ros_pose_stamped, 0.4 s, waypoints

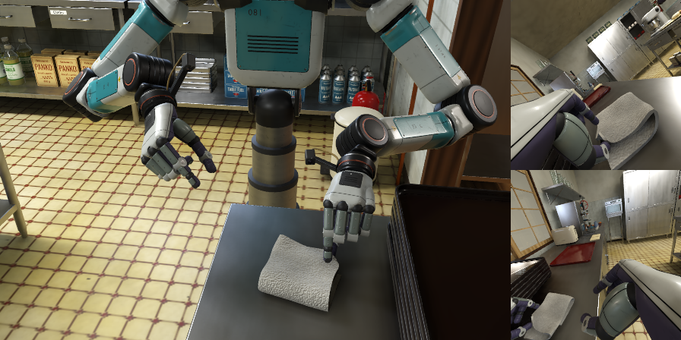R 500 -67 936, 22 74 -64, 97 -23 6, 19, tips 15 21 122, 15 74 123, 6 36 87, -9 32 79, -18 32 71. L 544 148 836, 52 -9 -85, -84 14 -53, 16, tips 15 -23 122, 15 -72 123, 7 -36 86, -8 -32 79, -18 -32 70. Camera 1120 112 1321, -85 -12 -51, -14 99 0
right_pose: {position: {x: 0.5000, y: -0.0667, z: 0.9364}, orientation: {x: -0.705, y: -0.570, z: -0.348, w: 0.240}}
right_gripper: {position: 0.0195}
right_thumb: {thumb_x: 0.0152, thumb_y: 0.0209, thumb_z: 0.1220}
right_index: {index_x: 0.0150, index_y: 0.0742, index_z: 0.1233}
right_middle: {middle_x: 0.0061, middle_y: 0.0365, middle_z: 0.0867}
right_ring: {ring_x: -0.0090, ring_y: 0.0316, ring_z: 0.0787}
right_little: {little_x: -0.0183, little_y: 0.0321, little_z: 0.0707}
left_pose: {position: {x: 0.5442, y: 0.1475, z: 0.8362}, orientation: {x: -0.623, y: 0.732, z: -0.210, w: 0.177}}
left_gripper: {position: 0.0157}
left_thumb: {thumb_x: 0.0149, thumb_y: -0.0233, thumb_z: 0.1220}
left_index: {index_x: 0.0153, index_y: -0.0716, index_z: 0.1228}
left_middle: {middle_x: 0.0065, middle_y: -0.0364, middle_z: 0.0865}
left_ring: {ring_x: -0.0083, ring_y: -0.0318, ring_z: 0.0785}
left_little: {little_x: -0.0179, little_y: -0.0323, little_z: 0.0704}

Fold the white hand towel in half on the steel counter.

right_pose: {position: {x: 0.5016, y: -0.0657, z: 0.9361}, orientation: {x: -0.704, y: -0.570, z: -0.348, w: 0.241}}
right_thumb: {thumb_x: 0.0150, thumb_y: 0.0207, thumb_z: 0.1222}
right_index: {index_x: 0.0151, index_y: 0.0747, index_z: 0.1233}
right_middle: {middle_x: 0.0065, middle_y: 0.0366, middle_z: 0.0873}
right_ring: {ring_x: -0.0092, ring_y: 0.0315, ring_z: 0.0781}
right_little: {little_x: -0.0176, little_y: 0.0323, little_z: 0.0708}
left_pose: {position: {x: 0.5470, y: 0.1481, z: 0.8368}, orientation: {x: -0.624, y: 0.732, z: -0.209, w: 0.177}}
left_gripper: {position: 0.0162}
left_thumb: {thumb_x: 0.0151, thumb_y: -0.0226, thumb_z: 0.1220}
left_index: {index_x: 0.0153, index_y: -0.0725, index_z: 0.1227}
left_ring: {ring_x: -0.0083, ring_y: -0.0316, ring_z: 0.0781}
left_little: {little_x: -0.0177, little_y: -0.0320, little_z: 0.0707}
